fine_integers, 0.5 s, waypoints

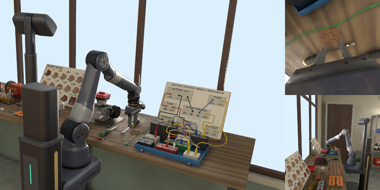R 462 -118 51, 2 -1 -100, -100 9 -2, 47. Base. Camera -975 -823 674, 88 40 -26, 43 -90 7
46167,-11784,5079,-21079,23186,-244,4710,0,0,0

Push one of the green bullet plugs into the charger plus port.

38832,-14092,12639,-27579,16921,-501,2474,-5,-17,0
